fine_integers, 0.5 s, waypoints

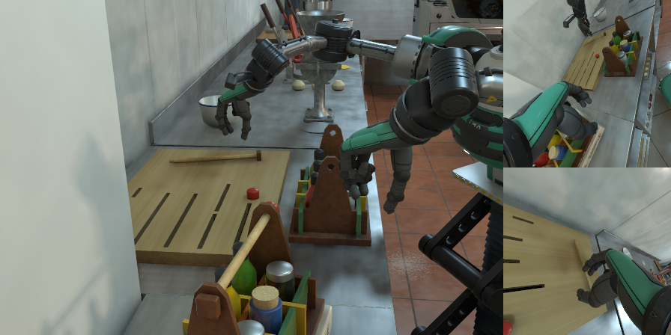R 563 -300 143, -6 -11 -99, 50 -86 7, 37, tips 15 21 124, 24 73 125, 6 73 125, -10 40 66, -22 39 59. L 520 279 212, 3 -7 -100, -32 94 -8, 40, tips 15 -19 124, 24 -75 126, 7 -75 125, -10 -41 66, -21 -39 59. Base. Camera 896 930 549, -27 -89 -36, -95 30 -3
56268,-29973,14312,29431,7797,-1312,3718,1486,2077,12391,2372,7298,12520,624,7291,12538,-961,4012,6580,-2171,3927,5929,51965,27922,21222,-5122,30842,-1173,4027,1507,-1939,12408,2353,-7451,12561,668,-7481,12527,-1000,-4061,6582,-2144,-3868,5923,0,0,0

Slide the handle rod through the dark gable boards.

59723,-39924,10029,31237,-1163,-506,3689,1498,2074,12393,2366,7338,12517,577,7328,12537,-961,4012,6585,-2145,3928,5881,51978,27918,21209,-5119,30850,-1173,4038,1517,-1923,12409,2351,-7439,12525,666,-7486,12524,-1003,-4063,6580,-2116,-3860,5918,0,-9,3
